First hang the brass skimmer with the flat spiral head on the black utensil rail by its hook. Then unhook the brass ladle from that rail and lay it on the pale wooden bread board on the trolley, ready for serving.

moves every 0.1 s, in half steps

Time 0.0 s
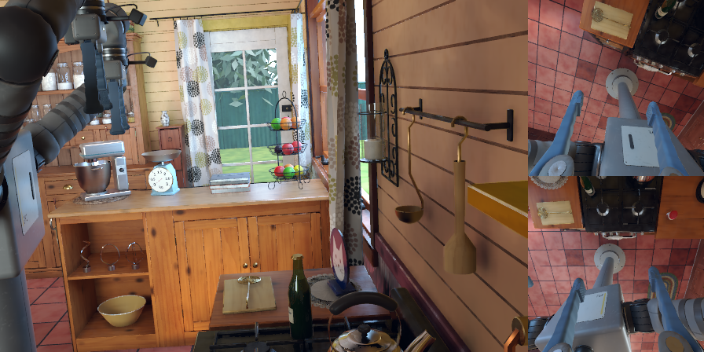C510 R422511507500600500516500401124e420484433 L410527585500600500516500401124e386495658

R500500500500500500460
R503508505500502500460
R510518516502508502460e505502505
R518538533503514503500e521512512
R528560551505524505500e540524522
R535578566506530507500
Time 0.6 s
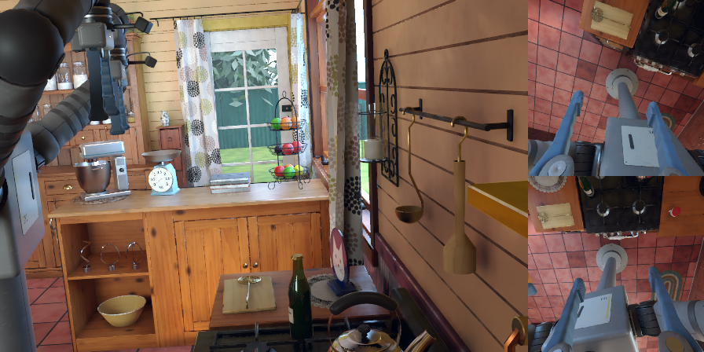C510 R424515511499600501510501400124e423486435 L410527585500600500516500401124e386495658

R542594577508536508500
R543600585508538510460
R546604588510540510460
R547604590510540508460
R549604590510540508467
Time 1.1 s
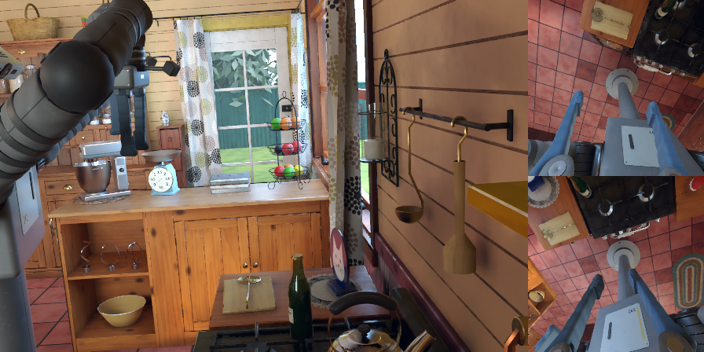C510 R433535528493600507484506401039e437497444 L410527585500600500516500401124e386495658

R546604588510540508500
R548604588510540510500
R549604590510540508500
R549604590508540508500
R549606590508540508500
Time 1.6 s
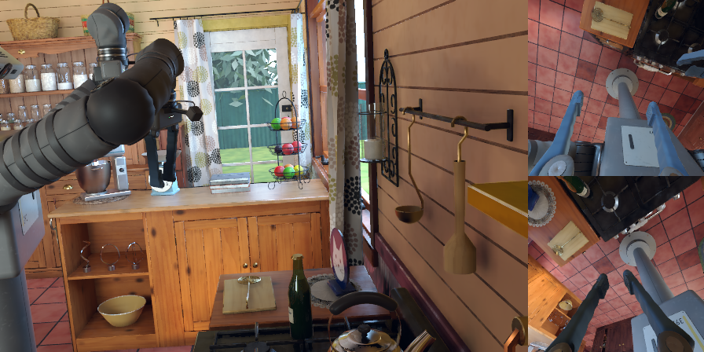C510 R442555545490598515458509410030e447510454 L410527585500600500516500401124e386495658

R549606590510542508500
R550606587510542508500
R550604587510542508500
R551604589510540508500
R551604589510540508500
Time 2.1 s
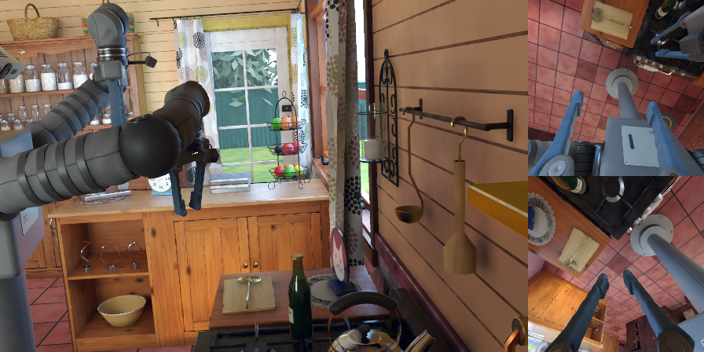C510 R451576563488597523434510426030e454526465 L410527585500600500516500401124e386495658

R552606589510540508500
R552606589508542508500
R552606589508542507500
R551604589508542507500
R550604587510540506500
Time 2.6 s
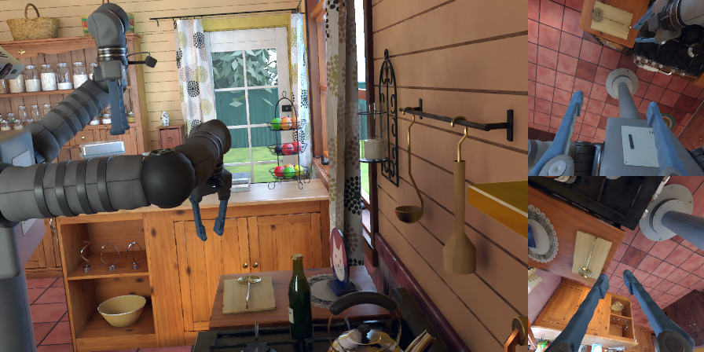C510 R461597580490595531415508447030e456541478 L410527585500600500516500401124e386495658

R552604587510540506500
R552606587510540506500
R552604589508542507500
R552604589508542507500e476582577
R552604587508542508500
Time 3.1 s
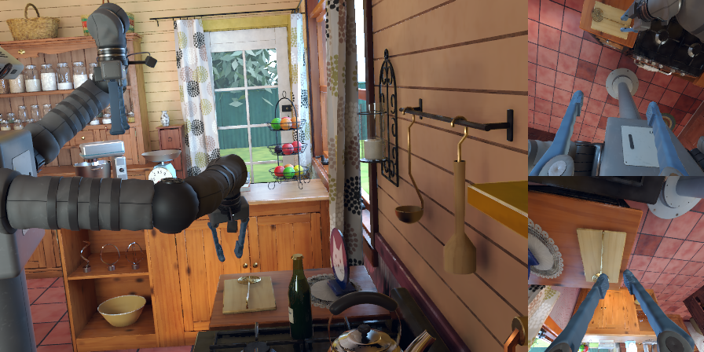C510 R471617598493592538404504472030e454556492 L410527585500600500516500401124e386495658

R551602583510540506500
R548596577508538507500
R541580565507532505500
R534560550505524503500
R523538532504516499500
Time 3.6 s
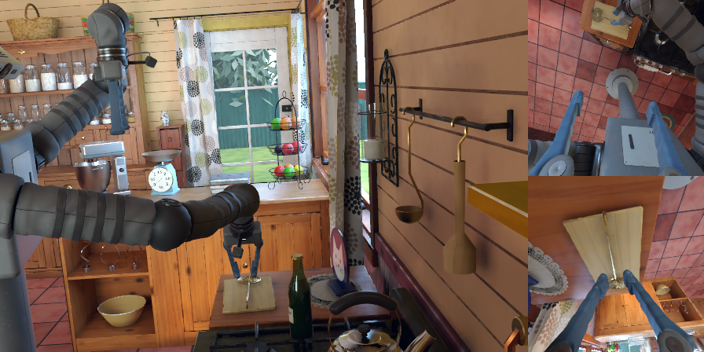C510 R479635612497590543400499496030e447568508 L410527585500600500516500401124e386495658

hold
R508508507
hold
R500502500500500500500
R500500500
hold
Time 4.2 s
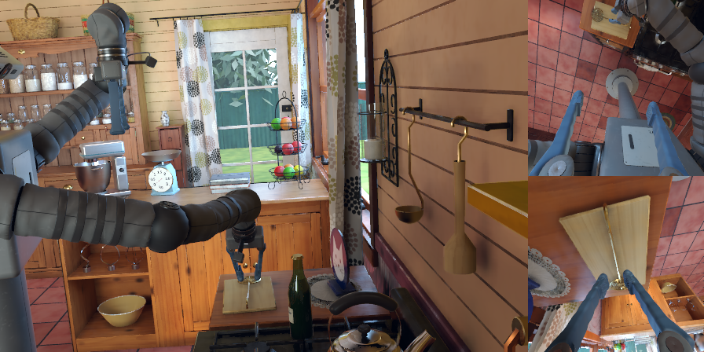C510 R481637614500590544400500500030e446570510 L410527585500600500516500401124e386495658

hold
R496514501496500499500
R492528502490500500500
R489544505488500501500
R491550504488500501500
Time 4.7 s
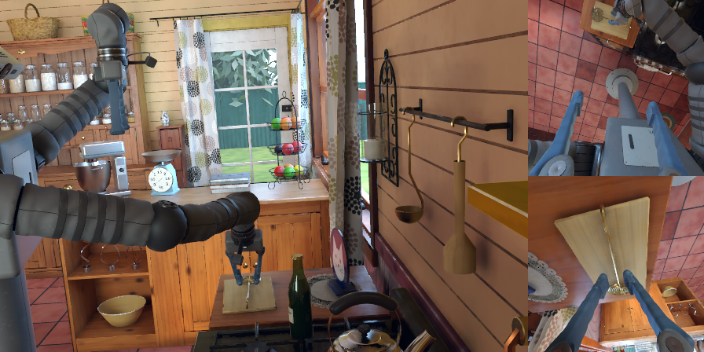C510 R480642615499592540400500500030e445570514 L410527585500600500516500401124e386495658

R494546501
R498536500
R498522500498500498500
hold
R500504500
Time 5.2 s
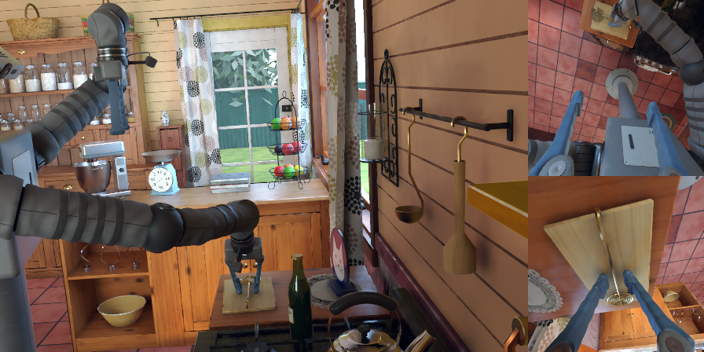C510 R479647615500593538400500500030e442572518 L410527585500600500516500401124e386495658

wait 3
R500502500
R500504500
hold
hold
R500502500500500500490
R500502500500500500490
R500502500500500500490
hold
hold
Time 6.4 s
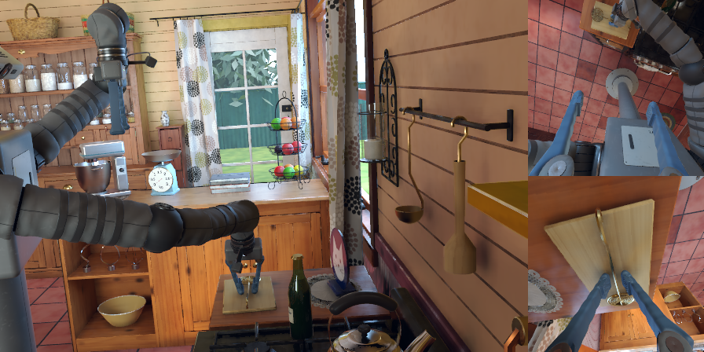C510 R479648615500593537400500500020e442572518 L410527585500600500516500401124e386495658

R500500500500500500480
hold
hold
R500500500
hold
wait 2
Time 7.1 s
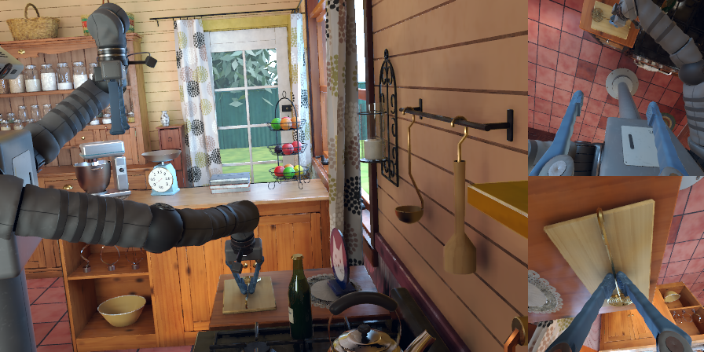C510 R479648615500593537400500500003e442572518 L410527585500600500516500401124e386495658

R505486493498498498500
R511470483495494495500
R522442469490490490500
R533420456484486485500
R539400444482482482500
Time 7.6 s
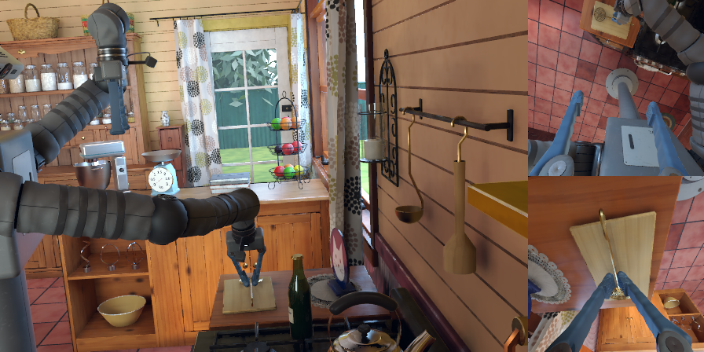C510 R483639610504595532400506494004e445567515 L410527585500600500516500401124e386495658

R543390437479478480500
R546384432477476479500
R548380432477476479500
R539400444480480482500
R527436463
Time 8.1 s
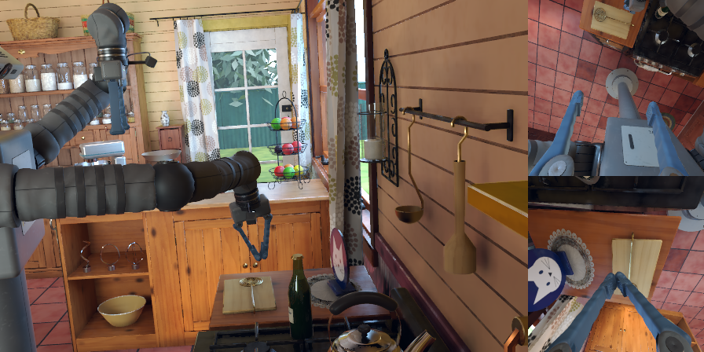C510 R491617598513597520404518478000e451549508 L410527585500600500516500401124e386495658

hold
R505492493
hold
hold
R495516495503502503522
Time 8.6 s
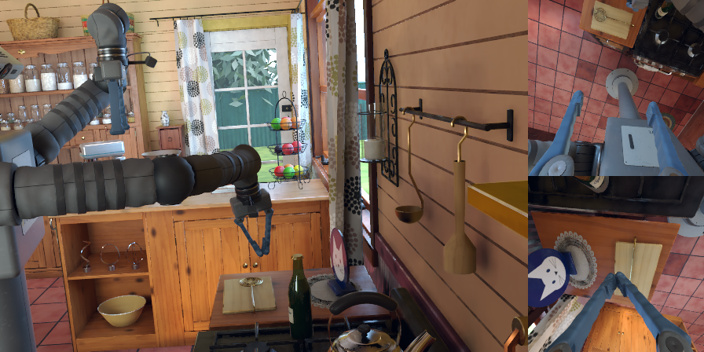C510 R492615596514597518405518476000e451545507 L410527585500600500516500401124e386495658

R490534490508506508500
R479562480514510515500
R471586472519516520500
R466604465522518524500
R463614463524520525500
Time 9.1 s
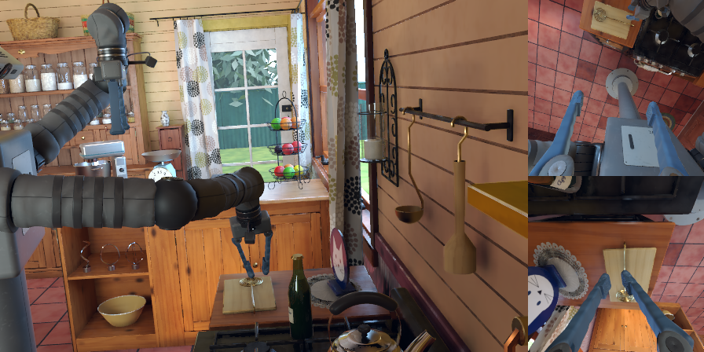C510 R488629592505596528401509486022e453555499 L410527585500600500516500401124e386495658

R468610468522518524500
R476598475518514518500
R484576485
R492556492506504507500
R497534497
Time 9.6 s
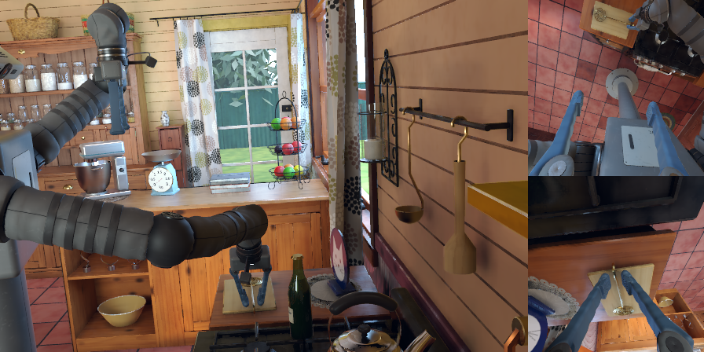C510 R484646588498593537400500494022e451570489 L410527585500600500516500401124e386495658

hold
hold
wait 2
R500500500500500500478
hold
hold
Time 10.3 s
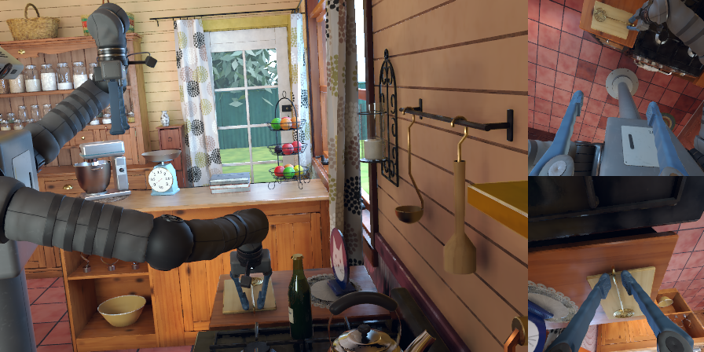C510 R484647588497593537400500494015e451571489 L410527585500600500516500401124e386495658

hold
hold
hold
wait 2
R500492500498500498500
R500486500493500497500
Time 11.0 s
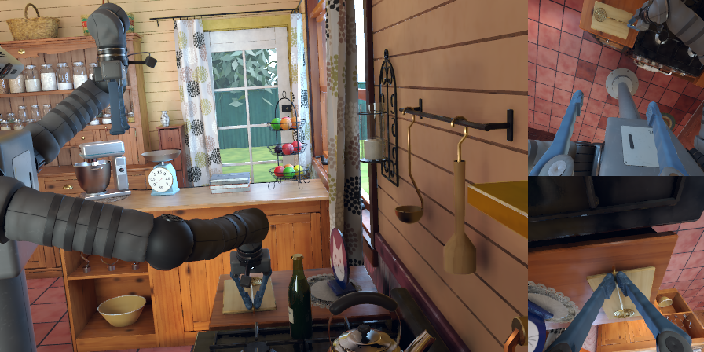C510 R484647588498593536400500494004e451571490 L410527585500600500516500401124e386495658

R500478500489500498500
R499476504489500498500
R498480511492500500500
R498486519
R499494523
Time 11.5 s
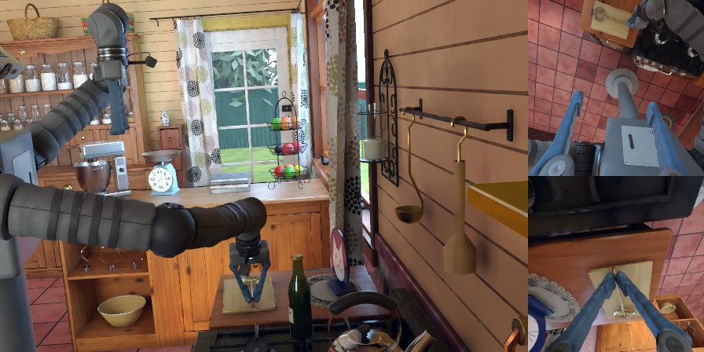C510 R483643589498595530400500494004e452567494 L410527585500600500516500401124e386495658

R498500527502500500500
R499504523504500501500
R500508516506500501500
hold
hold
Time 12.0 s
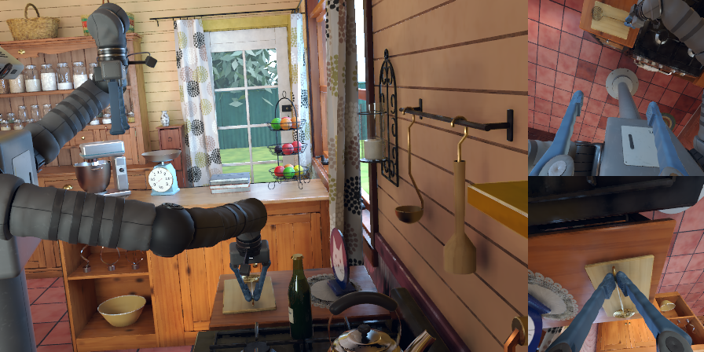C510 R483644593498595532400500494004e451568497 L410527585500600500516500401124e386495658

hold
hold
R500500500500500500515
hold
hold
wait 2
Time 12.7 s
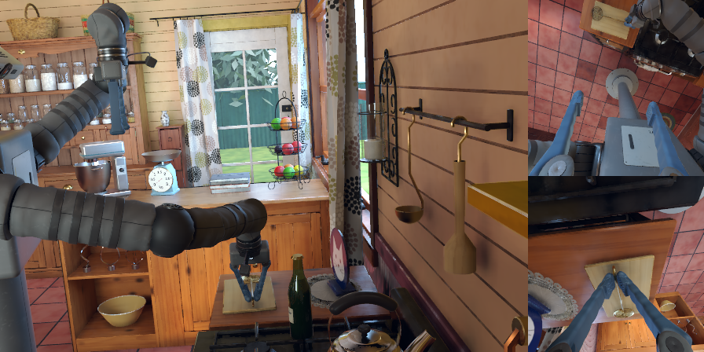C510 R483644593498595532400500494014e451568498 L410527585500600500516500401124e386495658

hold
hold
hold
R498504517
R497506533
R495508559
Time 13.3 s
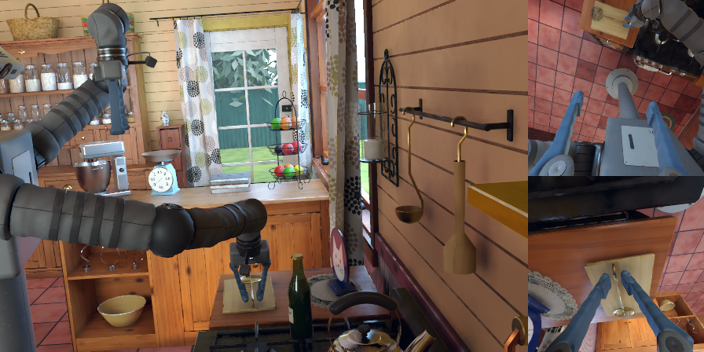C510 R483645595498595532400500494021e450568499 L410527585500600500516500401124e386495658

R494510575500502500500
R494512583
R494514583
R494514567
R496514548
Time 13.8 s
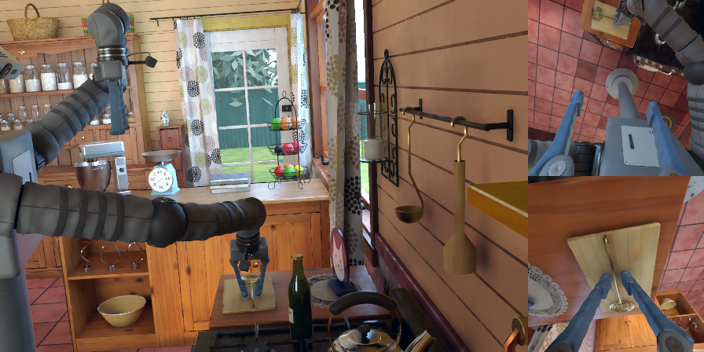C510 R482647610497595532400499494021e443569518 L410527585500600500516500401124e386495658

R500510527
hold
R499504506
hold
hold
R498504500500500500479
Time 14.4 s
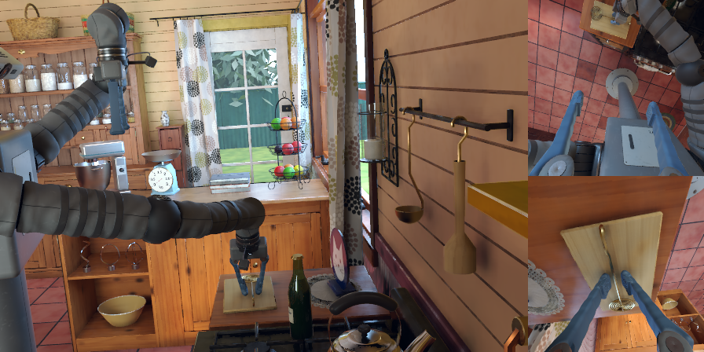C510 R482648613498595532400500495021e440568523 L410527585500600500516500401124e386495658

hold
hold
hold
hold
hold
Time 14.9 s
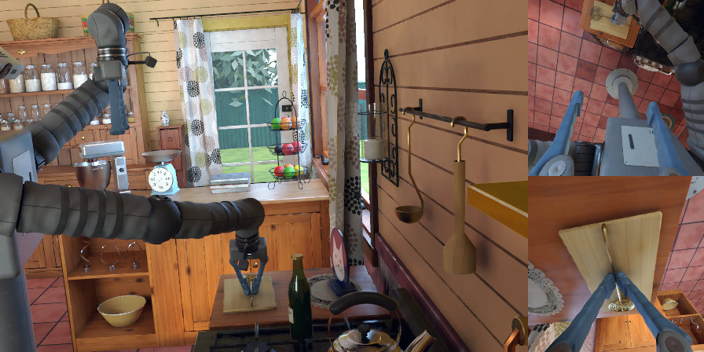C510 R482648613498595532400500495004e440569523 L410527585500600500516500401124e386495658

hold
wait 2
R502484500
R502464498
R505434495500498498500
R510408488497496495500
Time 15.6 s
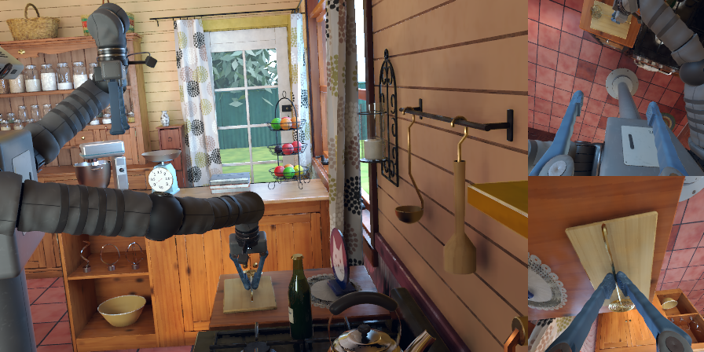C510 R482642613499595532400501494003e442566521 L410527585500600500516500401124e386495658

R517388474492490492500
R526376461487486487500e532422468
R532372452484484485500
R537370447482482484500
R539370444482480482500
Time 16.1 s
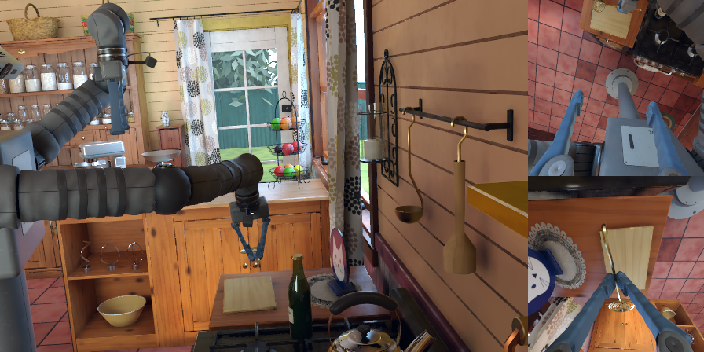C510 R488618605506597523402509484003e448552515 L410527585500600500516500401124e386495658

R540372440481480480500
R543376435479478480500
R546380428479478478500
R551384423476476477500
R553390416476476475500
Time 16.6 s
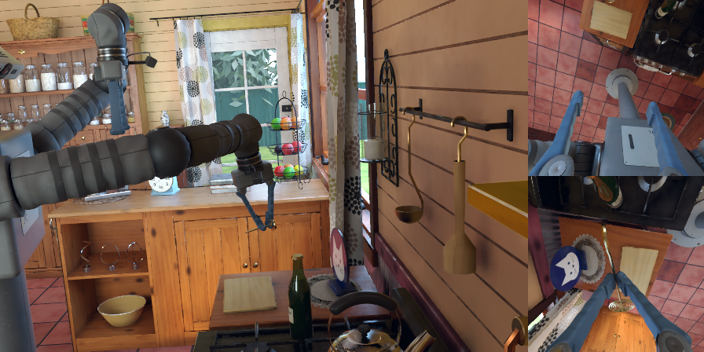C510 R496597593516598513407519469003e451532509 L410527585500600500516500401124e386495658

R558398409474474473500
R560406403474472473500
R561414396473472471500
R562422394473472471500
R562430392471472472500
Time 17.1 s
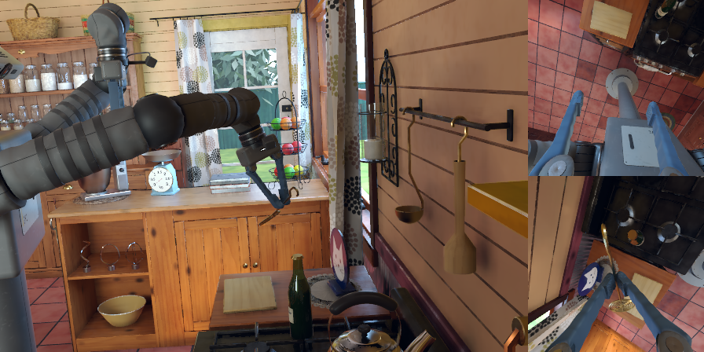C510 R508577572536593499421530446003e450517498 L410527585500600500516500401124e386495658

R564436392471472472500e496452427
R564442392471470472500
R564446390473470471500
R564446390473470471500
R564448390473472471500
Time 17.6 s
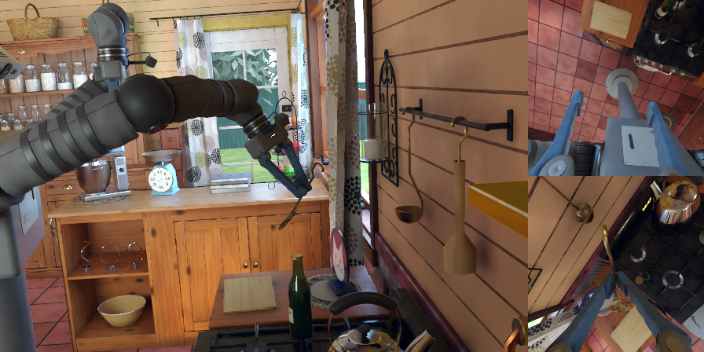C510 R521565550555583491441531426003e449508482 L410527585500600500516500401124e386495658

R564446390473472471500
R564446392471472472500
R564446390471472472500
R562448392471472472500
R562446392473472469500
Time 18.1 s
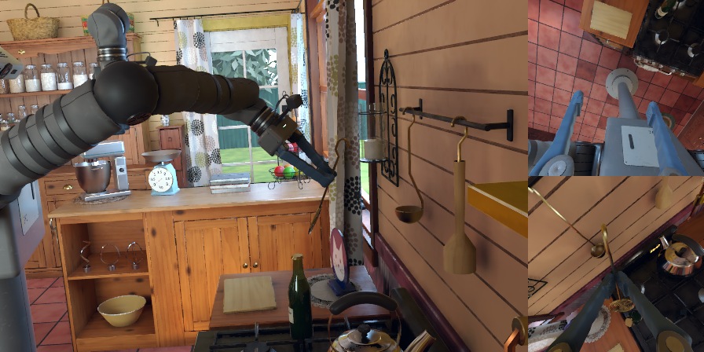C510 R534555528572569489462525411003e446502465 L410527585500600500516500401124e386495658

R562448390473472469500
R562446390473470469500
R564448392473470471500
R567448397473470471500
R573452404473472471500
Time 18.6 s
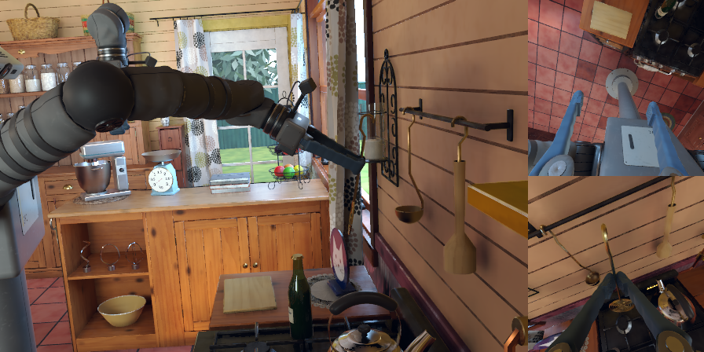C510 R546545507586551494485513402003e441503446 L410527585500600500516500401124e386495658

R585460422475474473500
R592470443478476476500
R585482467484482481500
R566492485489488486500
R540494495494494491500
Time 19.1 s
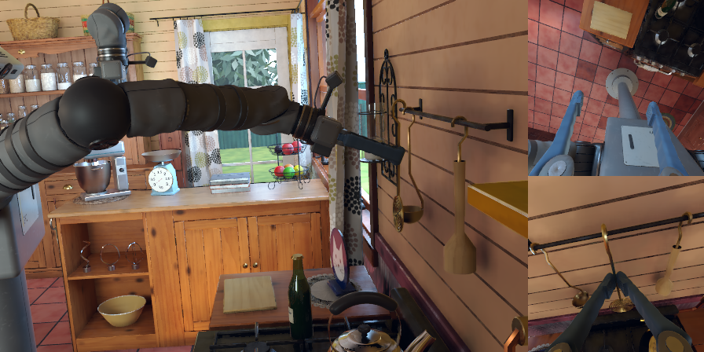C510 R562540498592538500500501400003e441509440 L410527585500600500516500401124e386495658

R520498500
hold
hold
hold
hold
R515500501500498500500
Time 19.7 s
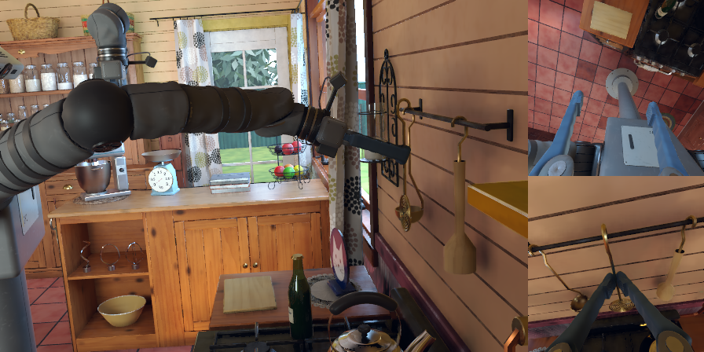C510 R564540498593537501501500400003e442510441 L410527585500600500516500401124e386495658

R529500502
R548502502498498500500
R556502502
R553508500498498498500
R543514501
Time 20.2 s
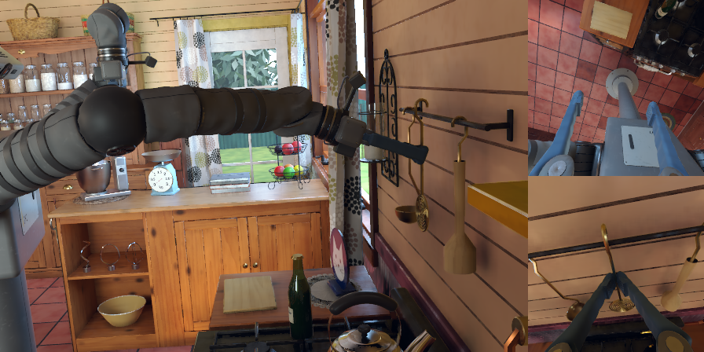C510 R573541498593537502502499400003e445512447 L410527585500600500516500401124e386495658

R531520499
R516524500
R508524500
R504522499
R502516500
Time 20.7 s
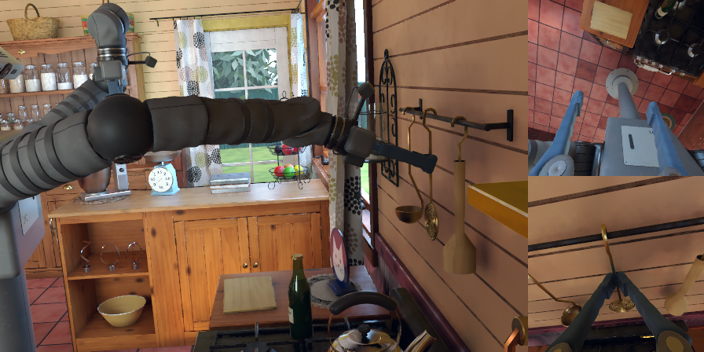C510 R576545498593537502502499400003e447515449 L410527585500600500516500401124e386495658

R500508500
hold
hold
R500500500502500500524
hold
hold
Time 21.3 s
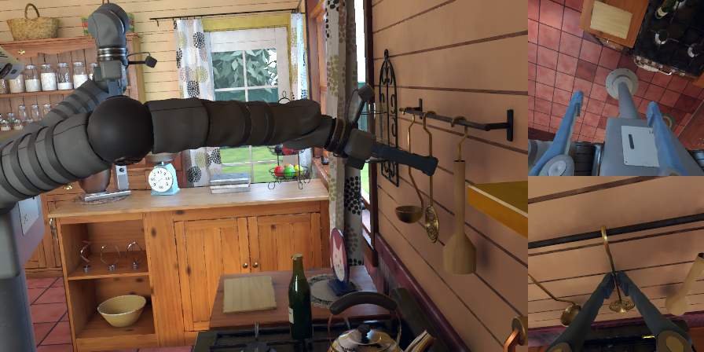C510 R576546498593537502502500400017e447516449 L410527585500600500516500401124e386495658

hold
hold
hold
hold
hold
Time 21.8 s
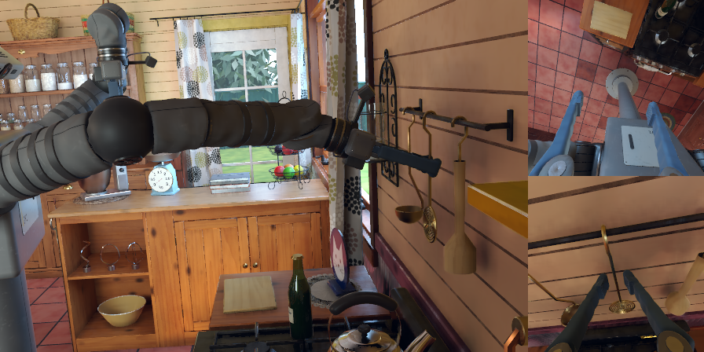C510 R576546498593537502503500400030e447516449 L410527585500600500516500401124e386495658

hold
R484500500
R463500500
R432502507
R413506523500502500500
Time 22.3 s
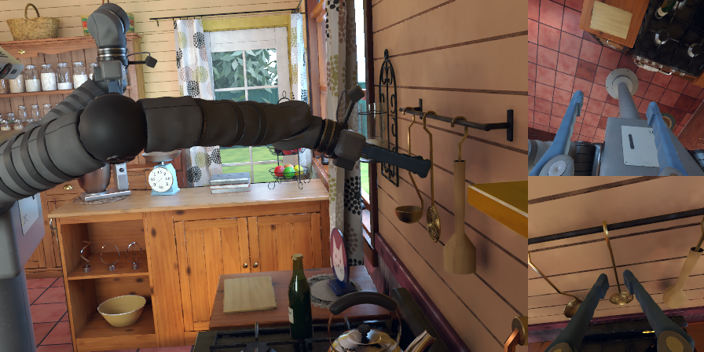C510 R572546498593537502502500400030e446515445 L410527585500600500516500401124e386495658

R423520558500504502500
R447530596503508503500
R479540626503510503500
R498542638503512505500
R505540634503512503500
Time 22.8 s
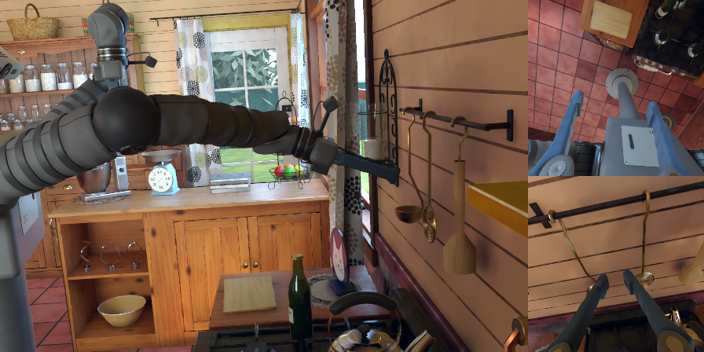C510 R562552518592538498497502400030e448513454 L410527585500600500516500401124e386495658

R509536623503510503500
R506530601503508503500
R506522574
R504512544
hold
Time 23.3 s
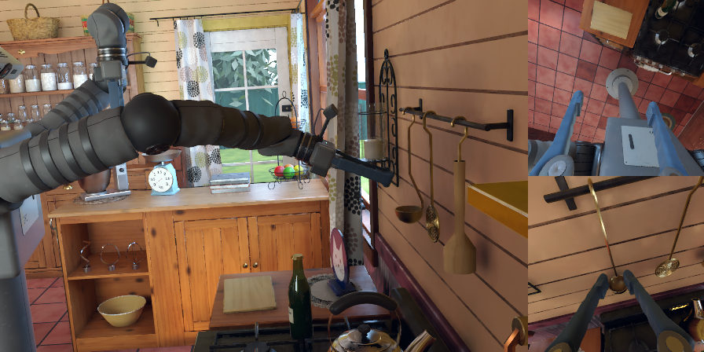C510 R563557535591540494492503400030e452516474 L410527585500600500516500401124e386495658

R500502508
hold
hold
hold
R512502499500500498500
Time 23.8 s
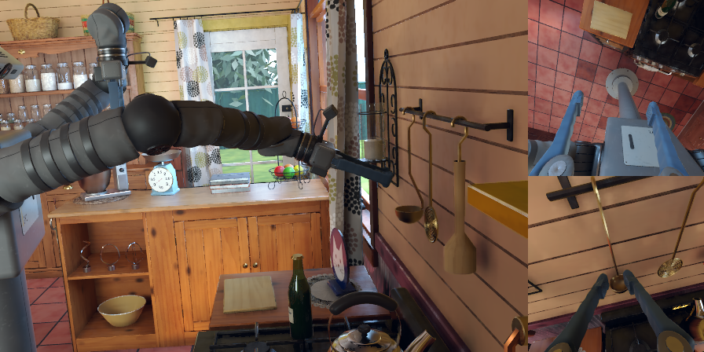C510 R563557536591540494492503400030e452516475 L410527585500600500516500401124e386495658

R524502497
R542506497501500494500
R552506497500500492500
R555508498500500492500
R551506497500500492500
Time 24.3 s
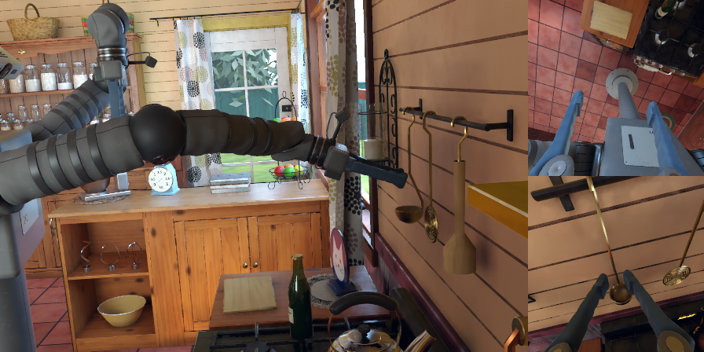C510 R572558535593537494492503400030e454521479 L410527585500600500516500401124e386495658

R540506497
R530504497
R520504498499500496500
hold
R504500501500500498500
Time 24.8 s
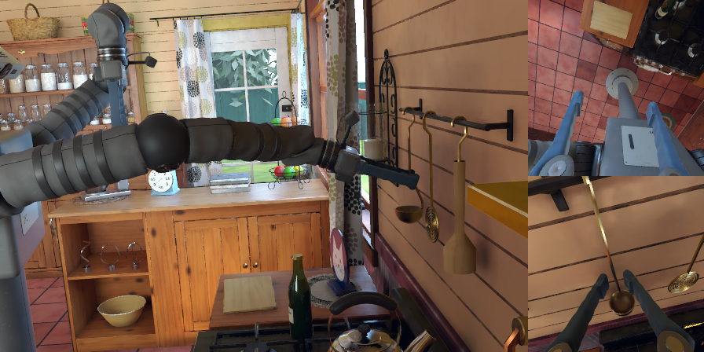C510 R577559535594534494492503400030e454525483 L410527585500600500516500401124e386495658

hold
hold
hold
hold
hold
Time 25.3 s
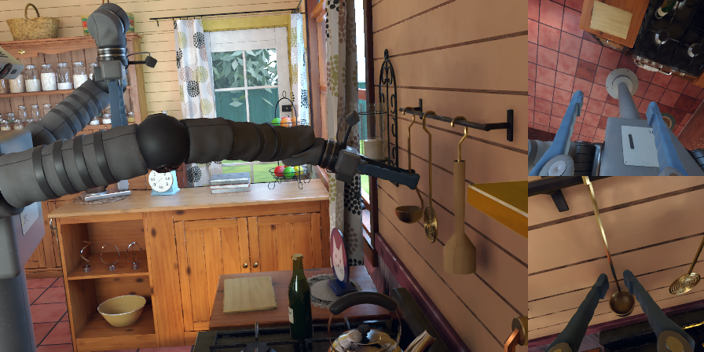C510 R577559535594534494492503400030e454525483 L410527585500600500516500401124e386495658

hold
R500500500500500500470
hold
hold
hold
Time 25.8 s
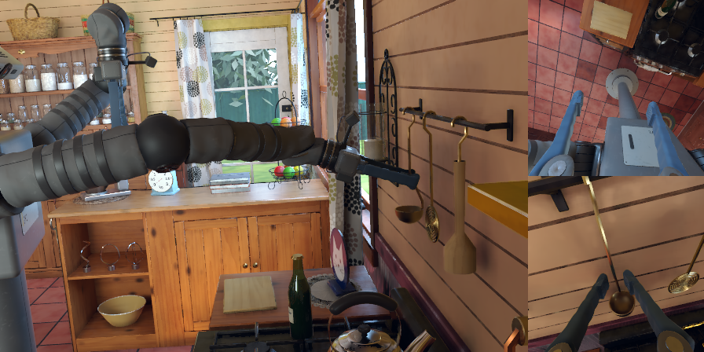C510 R577559535594534494492503400030e454525483 L410527585500600500516500401124e386495658

hold
hold
hold
hold
hold
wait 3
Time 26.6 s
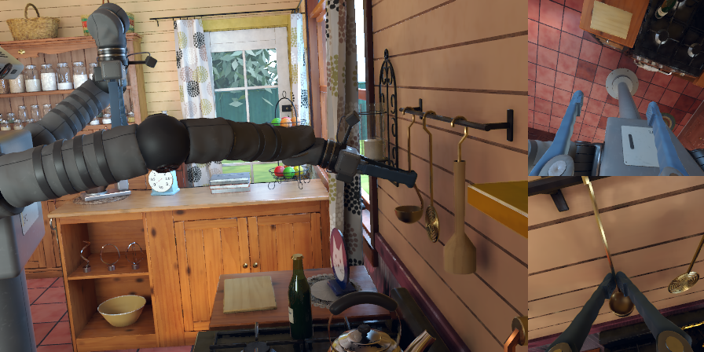C510 R577559535594534494492503400003e454525483 L410527585500600500516500401124e386495658

R498490500500500502500
R496480501499500506500
R496472501500500508500
R500472500500500510500
R506480501501500512500
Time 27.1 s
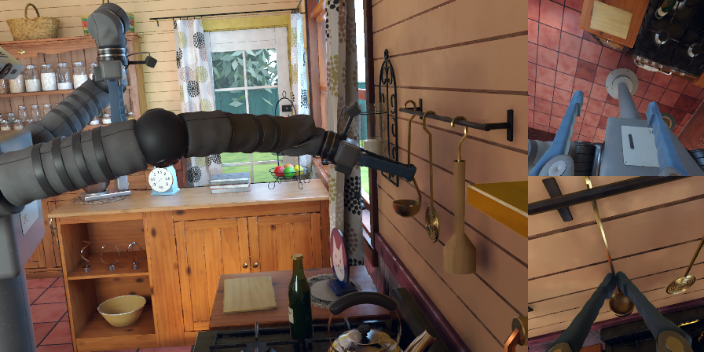C510 R577555535592538494492503400003e454523484 L410527585500600500516500401124e386495658

R512490499501500512500
R512506499501500512500
R511520502500500510500
R504532499500500508500
R496538501499500506500
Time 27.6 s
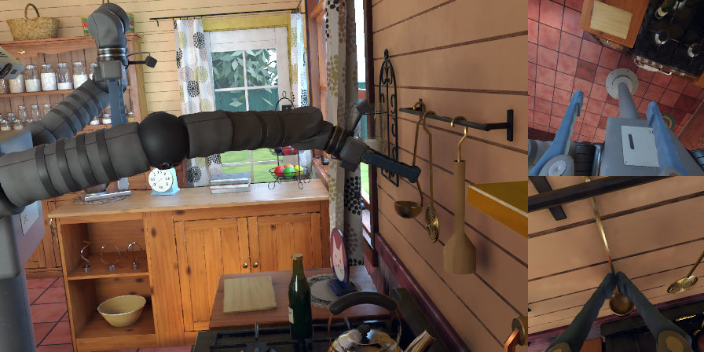C510 R579557535589545494492503400003e454524488 L410527585500600500516500401124e386495658

R485540499499500506500
R475542499499500506500
R459538499499500506500
R438534499500500508500
R412524501500500510500
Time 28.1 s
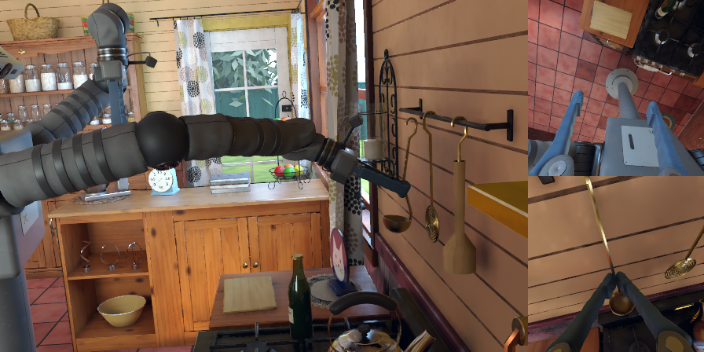C510 R572565535587548494492502400003e454524483 L410527585500600500516500401124e386495658

R395514507503502512500
R385514526510508516500
R385516546519514520500
R394524567526520525500
R405526580530524526500e499496541
